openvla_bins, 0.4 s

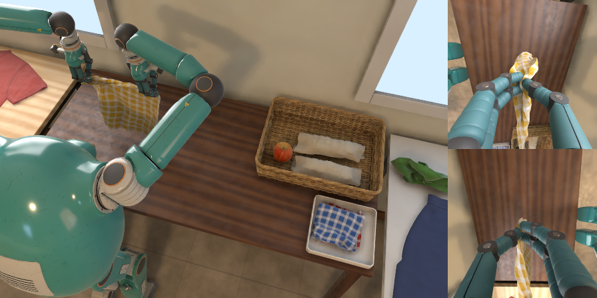R -240 -195 1307, 17 56 81, -30 81 -50, 0, tips 0 -6 146, 12 4 147, -12 3 148. L -474 -251 1338, 1 50 87, 27 -84 48, 0, tips 0 7 146, 12 -7 146, -12 -5 147. Base. Camera 2050, 2 -58 -81

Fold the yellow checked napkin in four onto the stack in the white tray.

128 128 124 129 126 130 0 128 128 128 128 128 128 128 128 128 127 133 131 127 128 129 0 128 128 128 128 128 128 128 128 128 128 128 128
